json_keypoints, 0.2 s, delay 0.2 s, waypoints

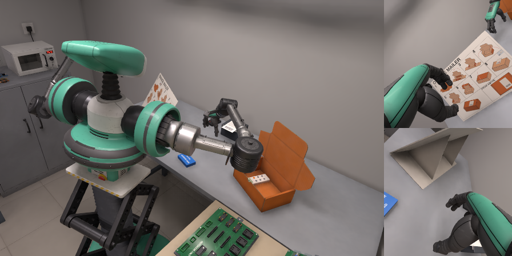R 443 -258 152, 8 -4 -100, 55 83 1, 79, tips 15 0 125, 24 94 126, 6 94 126, -10 40 66, -22 39 60. L 385 280 341, 33 -15 -93, -63 70 -34, 40, tips 15 -19 124, 24 -74 125, 6 -74 125, -10 -40 66, -22 -39 59. Base. Camera -587 -612 843, 77 35 -54, 44 -90 5
{"right": {"points": [432.8, -252.9, 271.5, 415.1, -298.9, 151.3, 470.3, -216.2, 152.6], "thumb": [15.2, -0.3, 124.7], "index": [23.7, 93.9, 125.7], "middle": [6.0, 94.4, 125.5], "ring": [-9.6, 40.0, 66.2], "little": [-21.6, 39.2, 59.8]}, "left": {"points": [345.5, 298.4, 452.3, 366.2, 301.0, 330.4, 403.8, 258.7, 350.7], "thumb": [14.9, -19.2, 124.5], "index": [23.8, -74.2, 125.2], "middle": [6.4, -74.3, 125.3], "ring": [-10.1, -40.4, 66.0], "little": [-21.6, -38.6, 59.2]}, "base": [0.0, 0.0, 0.000]}

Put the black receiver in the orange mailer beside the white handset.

{"right": {"points": [432.6, -253.2, 272.0, 415.2, -298.9, 151.8, 469.2, -216.3, 153.1], "thumb": [15.2, 0.4, 124.8], "index": [23.6, 92.9, 125.6], "middle": [6.0, 93.2, 125.5], "ring": [-9.7, 40.2, 66.0], "little": [-21.5, 39.2, 59.8]}, "left": {"points": [345.7, 298.8, 452.4, 366.3, 301.4, 330.5, 404.0, 259.0, 350.8], "thumb": [14.9, -19.4, 124.5], "index": [23.5, -74.0, 125.2], "ring": [-10.3, -40.3, 65.5], "little": [-21.1, -38.7, 58.7]}, "base": [14.3, 31.2, 0.154]}
